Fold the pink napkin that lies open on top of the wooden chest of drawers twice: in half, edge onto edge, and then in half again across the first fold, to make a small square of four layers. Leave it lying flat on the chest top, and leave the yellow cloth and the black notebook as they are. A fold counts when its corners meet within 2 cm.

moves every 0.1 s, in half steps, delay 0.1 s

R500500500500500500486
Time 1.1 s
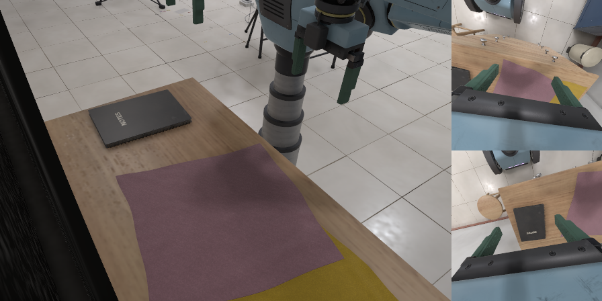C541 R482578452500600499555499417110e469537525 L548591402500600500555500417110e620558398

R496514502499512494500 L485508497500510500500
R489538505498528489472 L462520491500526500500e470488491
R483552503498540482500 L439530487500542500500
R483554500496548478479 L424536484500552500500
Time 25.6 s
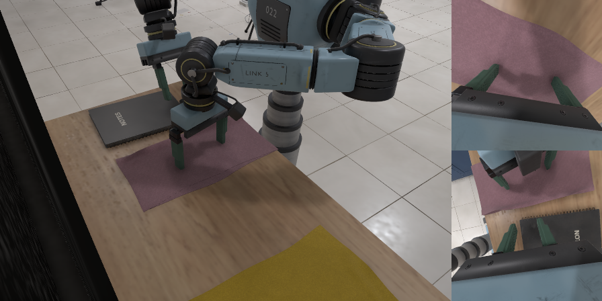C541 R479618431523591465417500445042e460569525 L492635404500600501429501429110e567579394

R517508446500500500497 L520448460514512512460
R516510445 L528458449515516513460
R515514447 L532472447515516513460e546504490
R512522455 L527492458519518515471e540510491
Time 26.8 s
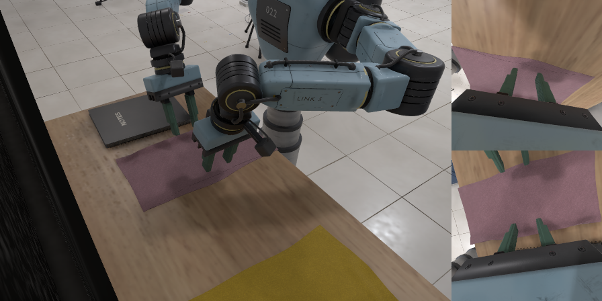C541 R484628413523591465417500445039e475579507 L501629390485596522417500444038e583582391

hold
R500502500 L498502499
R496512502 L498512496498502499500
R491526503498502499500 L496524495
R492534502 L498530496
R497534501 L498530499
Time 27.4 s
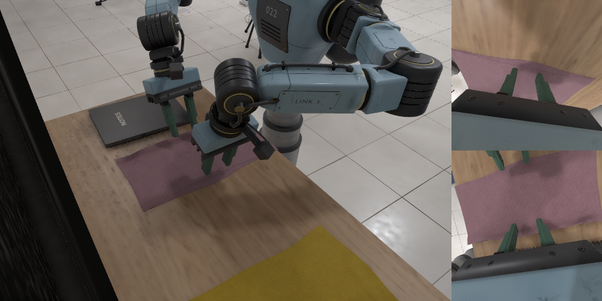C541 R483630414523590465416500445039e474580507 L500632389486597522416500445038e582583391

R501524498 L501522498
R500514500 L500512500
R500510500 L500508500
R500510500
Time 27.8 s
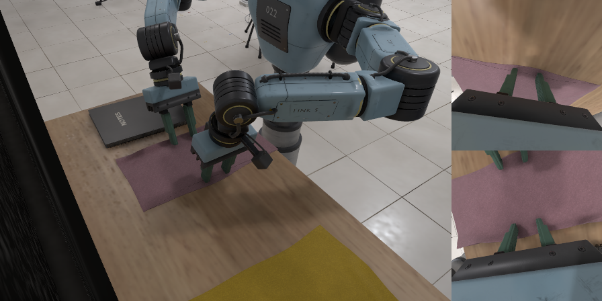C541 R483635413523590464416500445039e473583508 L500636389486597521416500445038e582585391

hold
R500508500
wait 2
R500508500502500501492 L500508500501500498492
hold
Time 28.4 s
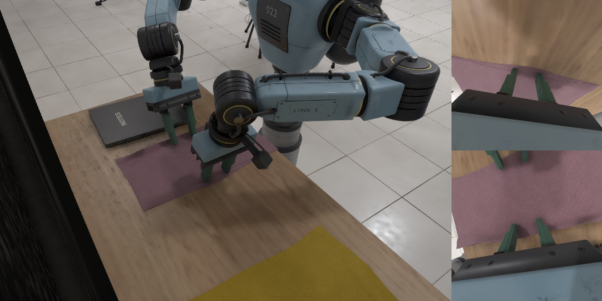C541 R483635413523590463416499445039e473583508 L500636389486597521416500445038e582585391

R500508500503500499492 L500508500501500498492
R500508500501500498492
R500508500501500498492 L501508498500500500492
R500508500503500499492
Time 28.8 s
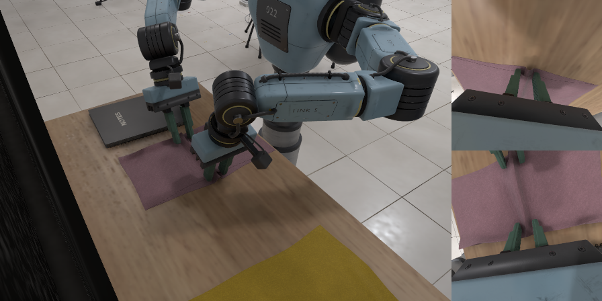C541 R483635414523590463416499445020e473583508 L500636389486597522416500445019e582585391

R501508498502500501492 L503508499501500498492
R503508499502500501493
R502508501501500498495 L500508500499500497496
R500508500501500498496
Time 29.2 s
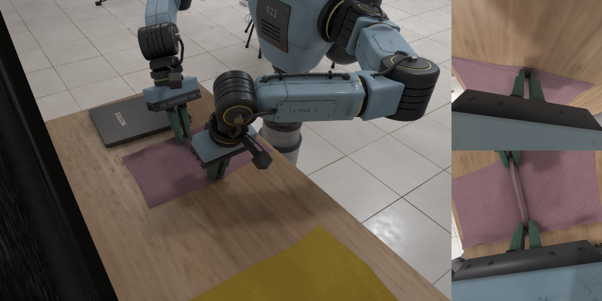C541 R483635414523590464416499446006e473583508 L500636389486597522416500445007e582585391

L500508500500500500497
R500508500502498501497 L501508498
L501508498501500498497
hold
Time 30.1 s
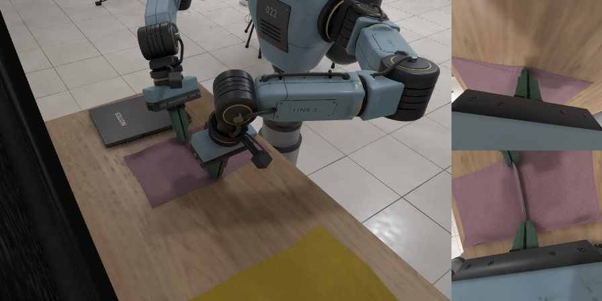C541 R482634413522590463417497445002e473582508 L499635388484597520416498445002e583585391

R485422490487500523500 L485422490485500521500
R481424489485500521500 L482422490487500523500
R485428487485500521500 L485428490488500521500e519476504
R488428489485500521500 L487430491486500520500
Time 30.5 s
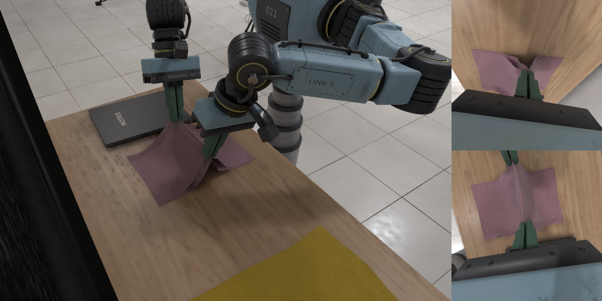C541 R479618411507589454418479446002e473571510 L496618386468594510418478446002e587581391

R485428490485500521500 L485428490485500521500
R470426480485500521500 L469426478485500521500
R454426468488500521500 L454428468485500521500
R452444467488500521500 L449444468486500520500
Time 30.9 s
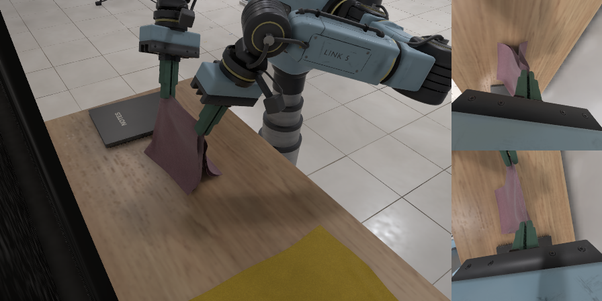C541 R475602408493583445423460450002e476562512 L492603383454589500423460450002e589577392

R463470477488500518500 L464470475488500518500
R500518500492500512500 L502516501
R536558525 L540558527
R559580538 L558580540501500503500e576534496
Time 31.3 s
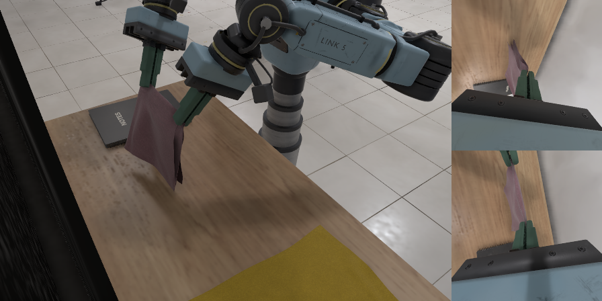C541 R469596404483577439429447453002e478561511 L486597379444583493429448453002e588576392

R559580541e489478524 L559580538e575530501
R551568535 L549568534
R543556530 L544558531
R541550528 L541550528
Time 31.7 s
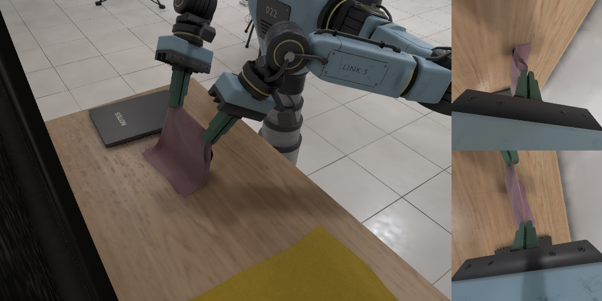C541 R481612411483577439429447453002e475557517 L497613387443582493430447453002e603583392

R544548528 L543546530
R549546531 L548546533
R552546534 L552546534
R554542537 L555542536
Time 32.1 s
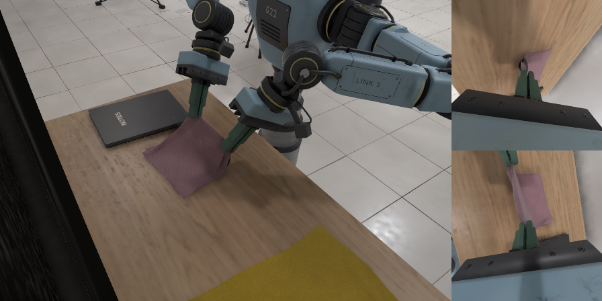C541 R490623418483577439429447453002e476554517 L507624394443582493429447453002e613588394

R555536536 L554536537
R547528530e519488494 L546530532
R535522524 L535522524
R520514514 L518512512
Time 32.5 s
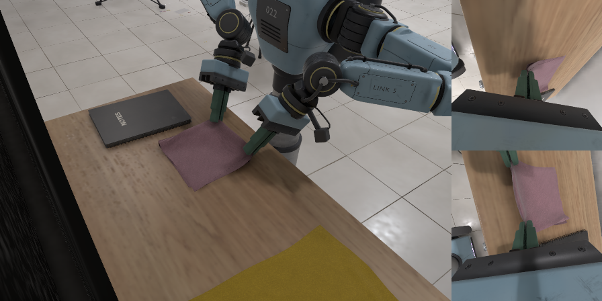C541 R501631425483577439429447453002e480552516 L518632401443582493429447453002e625592398

L505504503
hold
L500500500
hold
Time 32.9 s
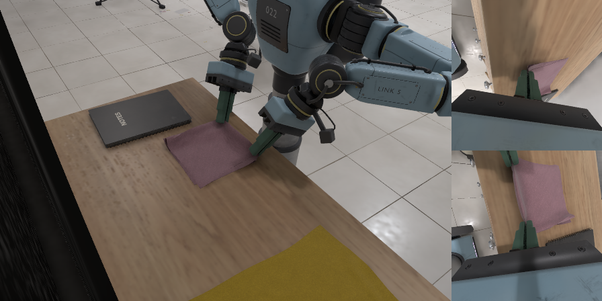C541 R504633427483577439429447453002e481552515 L521633402443582494429447453002e627593399

hold
R500500500500500500513 L500500500500500500513
hold
hold
hold
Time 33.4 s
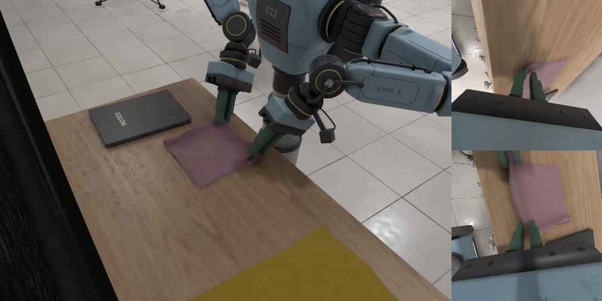C541 R504633427483577439429447453015e481552515 L521633403443582494429447453015e627593399

R500498500502500497500 L500498500502500497500
R505488503509500484500 L506488502510500482500
R512480508519502469500 L511480505519500469500
R515492510526500459500 L512492511527500460500
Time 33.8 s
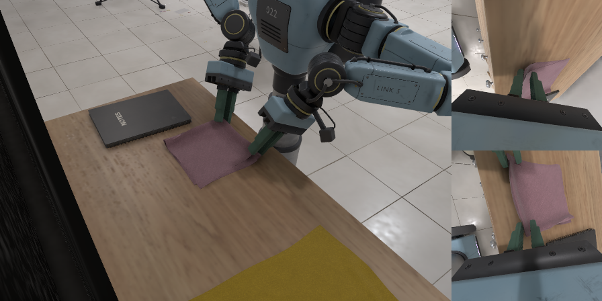C541 R504632427487580441427452452015e479552516 L521632403448585496427453451015e625592398

R518510510529498454500 L514512512531500456500
R518522510529500454500 L516524511528500456500e438482481
R515522510524500461500 L515522510524500461500
R510514507513500477500 L511512505516500477500
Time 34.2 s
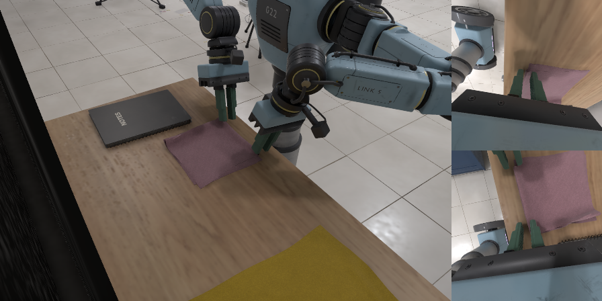C541 R508632429514590459417488446015e470564517 L524633405476596515417488445015e613588394

R503502502506500492500 L503502502
R503480499 L502480501
R500464500 L500464500
R499472502499500502500 L500474500
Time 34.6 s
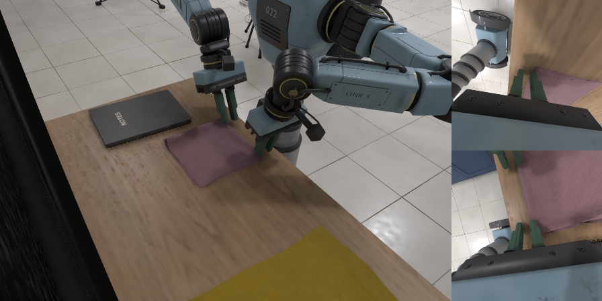C541 R509632430524591465416501445015e468569517 L526633406486597522416501445015e609587393

R500490500
hold
hold
R501500503500500500511 L471492482498500499497
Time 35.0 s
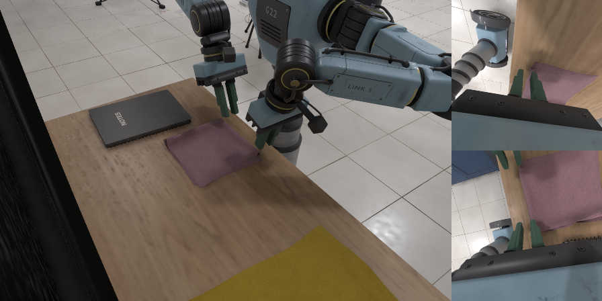C541 R509629430523591465416500445015e468567517 L526630406486597522416500445015e609586393

R501500503500500500523 L442486465497500498500
R499500502 L416482467495500497497
R501500503500498500534 L402482476493500495494e399472496
L392482494492500497500e388472503
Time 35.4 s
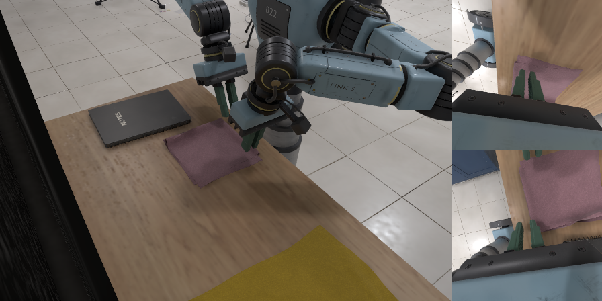C541 R509629430523591465416500445015e468567517 L515627400487597520416501445009e597584391

R499500504 L390482512492500497495e384474513
L390486529492500497500e388474522
L394488541492498497500
L405494549492498497500
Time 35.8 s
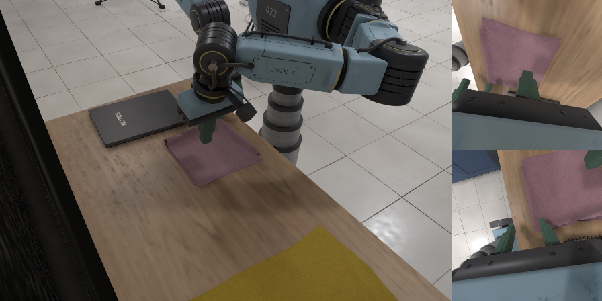C541 R509629431523591465417500445049e467566518 L492623402491598515416500445000e572578393

L416500551492500497500
L433510544491500496500
L453520533492500494500
L478526519495500497500
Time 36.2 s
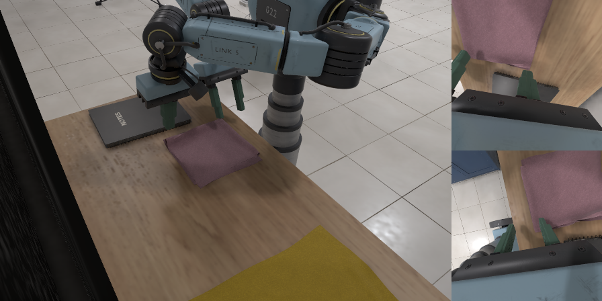C541 R509629431523591465417500445049e467566518 L474623413494599509417500445000e552576401

L494526505
L501518498
L501512498
hold
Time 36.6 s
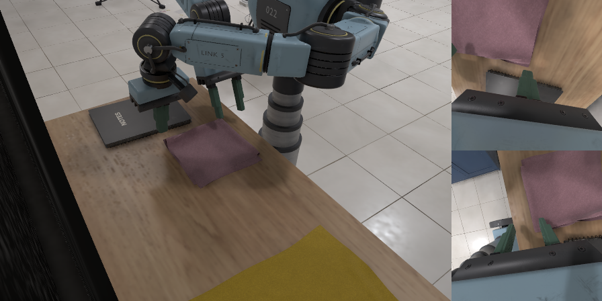C541 R509629431523591465417500445049e467566518 L471628415495600507417500445000e548578403

L500502500
hold
hold
R500504500 L501506503
R502514501 L501516506
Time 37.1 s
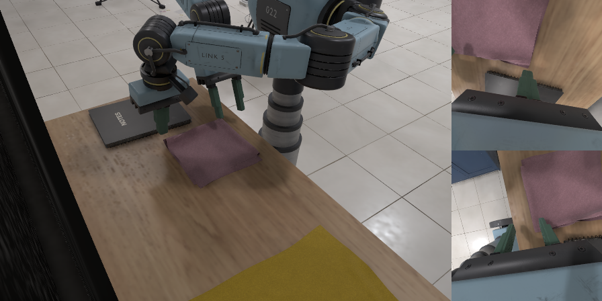C541 R509629431523591465417500445049e467566518 L471629415495600507417500445000e548578403

R502524501 L502526504
R502528501 L502532501
R500522500 L502528501
R500514500 L500514500
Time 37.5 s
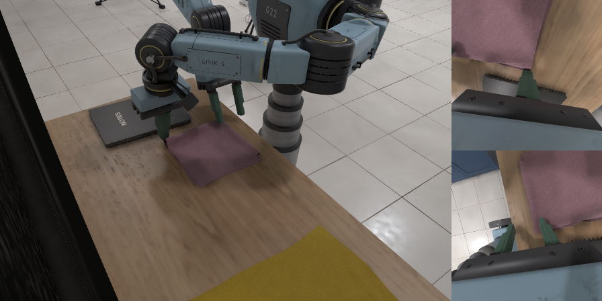C541 R509633431523591465417500445049e467568517 L471634416495600507417500445000e548581402

R500506500
R500506500 L499502502
R500506500 L499504502
R500506500 L500506500
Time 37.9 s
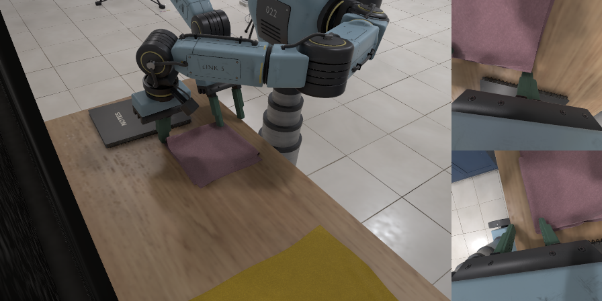C541 R509635431523591464417500445049e467569517 L471636416495600507417500445000e548582402

hold
L500506500
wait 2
R503506502
R505506503
R507506505
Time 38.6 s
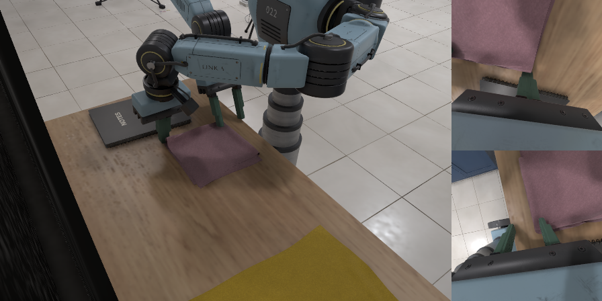C541 R510635431523590464417499445049e467569517 L471636416495600507417500445000e548582402

R508506506
R508506506
R508506506
hold
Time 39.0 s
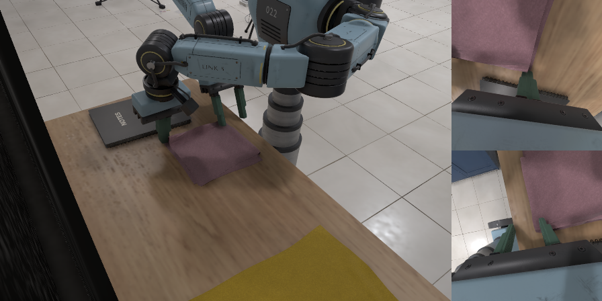C541 R511635432523590464417499445050e467568517 L471636416495600507417500445000e548582402

hold
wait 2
R503506502
R505506503
R505506503
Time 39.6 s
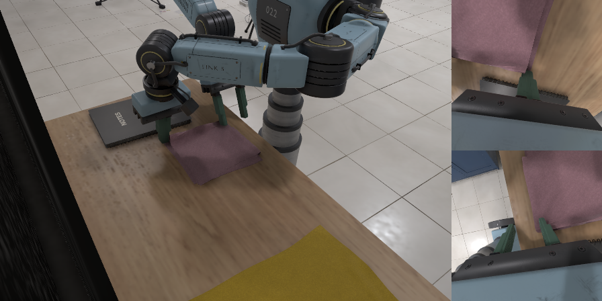C541 R512635433523590464417499445050e467568517 L471636416495600507417500445000e548582402

R505504503
R505494503
R504482505 L500504500
R503470507501500498500 L496492502
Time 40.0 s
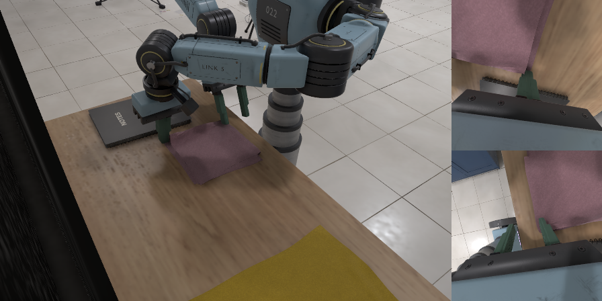C541 R513634433523591465417499445049e467567517 L471636416495600507417500445000e548582402

R502466508 L492478504
R500472510 L496462502
R502482508 L502456501
R501492503 L504470501500498500500
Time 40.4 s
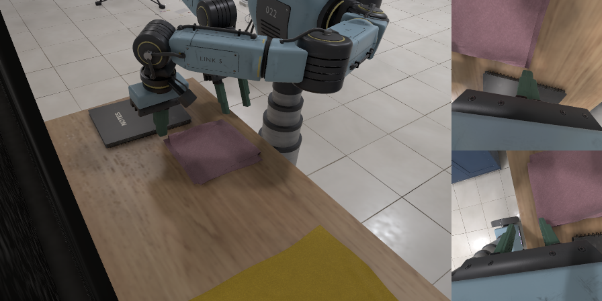C541 R513628435524591465417500444049e467564519 L470630416495600507417500445000e548580403

hold
hold
R500500500
R501496503500500500522 L504500498
R497472515 L520498489493502495500
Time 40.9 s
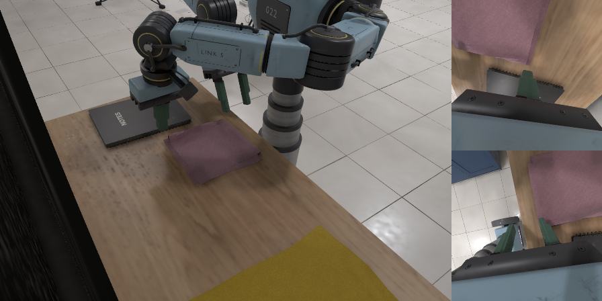C541 R513627435524591465417500445049e467564520 L471628417495600507417500444000e548578403

R494448530500500500540 L536498483487502491500
R491440552500500500540 L531512490490500493500
R488442570500500500527 L518530498495500497500
R485452575 L506540502e502508497
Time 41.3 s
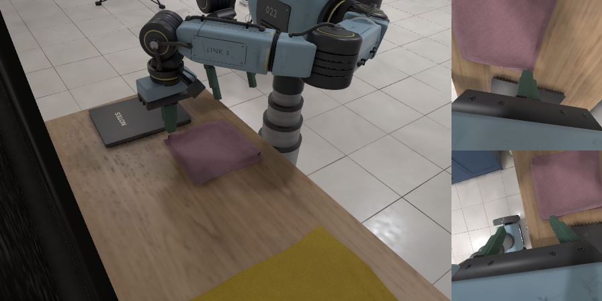C541 R512618442523591465417500445098e464559526 L476628414499600501417500445000e551578401

R487464571 L498538506
R492474558 L497522505
R492482543 L499504502
R497490522 L498478499
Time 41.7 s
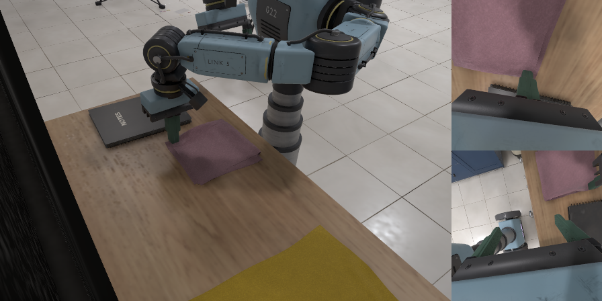C541 R509610457523590464417500445110e459553540 L477636415500600500417500445000e551580401

R500496507 L502458497500500500522
L516446484
L535444463500500500540
L555448441500500500540
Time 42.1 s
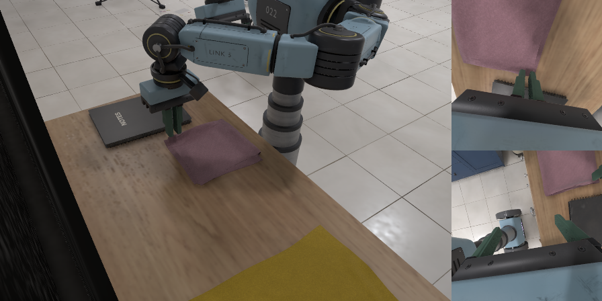C541 R509608460524590465417500445110e459552543 L478628414500600500417500445016e552577401

L570456427500500500540e571486474
L578464418500500500540e580488475
L581470418501500498540
L582472416501500498536
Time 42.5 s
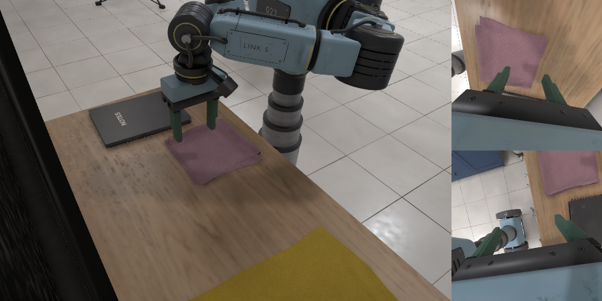C541 R509608460524591465417500445110e459553543 L492618399499600500417499445073e567574396

L583474414
L583478414
L582480416e562502494
L574484425e550498498
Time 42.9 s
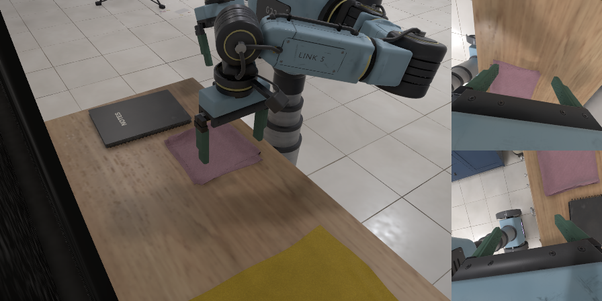C541 R509608460524591465417500445110e459553543 L510612380499600500417500445109e582575392

Re503496499 L565488433
L552490446
L537492460
L519496479
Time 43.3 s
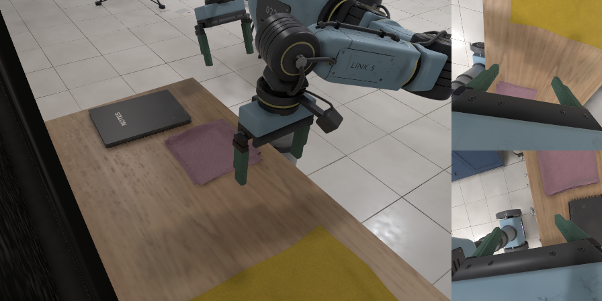C541 R509608460524591465417500445110e459552543 L524609365499600500416500445109e592575392

hold
hold
hold
hold
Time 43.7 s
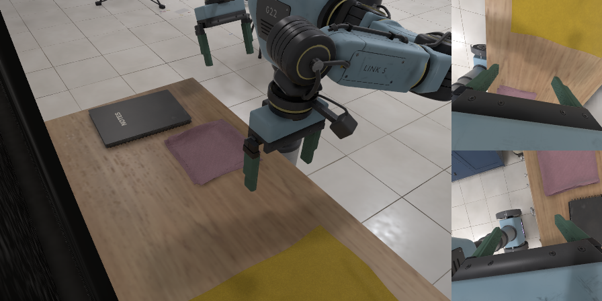C541 R509608460524591465417500445110e459552543 L526609362499600500416500445109e593576392

hold
hold
hold
hold
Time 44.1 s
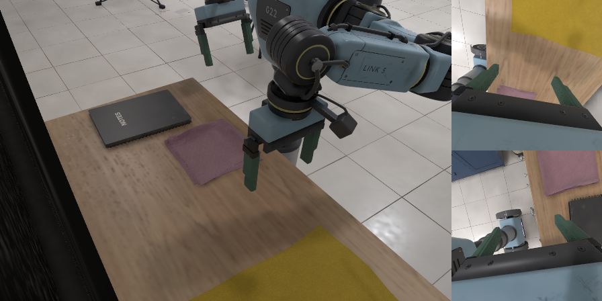C541 R509608460524591465417500445110e459552543 L526609362500600500417500445109e593576392

hold
hold
hold
hold
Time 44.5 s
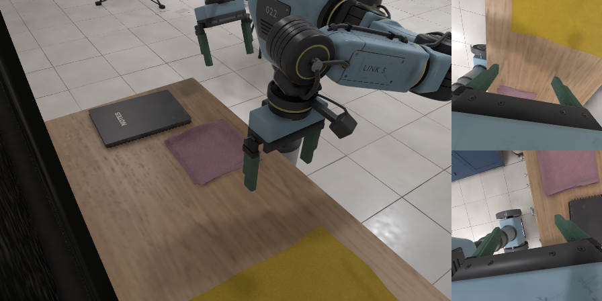C541 R509608460524591465417500445110e459552543 L526609362500600500416500445109e593576392

done
